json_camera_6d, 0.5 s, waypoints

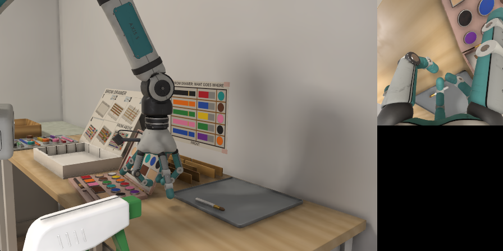R -84 153 892, -3 99 16, 78 -8 62, 21, tips 0 -19 132, 111 -36 131, 11 15 133, -11 15 133, -113 -37 129. Base. Camera 347, 2 -99 -15
{"arm": {"position": [-0.084, 0.153, 0.892], "rotation": [-0.628, -0.138, 0.766, 0.778, -0.078, 0.624], "gripper": 0.021, "thumb": [0.000, -0.019, 0.132], "index": [0.111, -0.036, 0.131], "middle": [0.011, 0.015, 0.133], "ring": [-0.011, 0.015, 0.133], "little": [-0.113, -0.037, 0.129]}, "base": [0.000, 0.000, 0.000]}

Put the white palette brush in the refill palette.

{"arm": {"position": [0.040, 0.182, 0.888], "rotation": [-0.689, -0.122, 0.714, 0.724, -0.092, 0.683], "gripper": 0.021, "thumb": [0.000, -0.019, 0.132], "index": [0.113, -0.037, 0.128], "middle": [0.011, 0.015, 0.132], "ring": [-0.011, 0.015, 0.133], "little": [-0.112, -0.037, 0.129]}, "base": [0.000, 0.000, 0.000]}
